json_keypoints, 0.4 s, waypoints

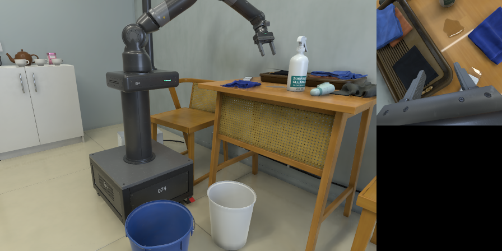R 424 642 916, 49 -9 -87, -32 -95 -8, 67. Camera 1233 -616 929, -74 60 -30, 63 77 0
{"arm": {"points": [366.2, 653.3, 1020.3, 438.2, 682.9, 919.3, 410.8, 601.1, 912.8]}}

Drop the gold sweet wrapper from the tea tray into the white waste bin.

{"arm": {"points": [344.5, 732.7, 989.2, 405.7, 774.0, 885.1, 403.4, 687.6, 885.4]}}
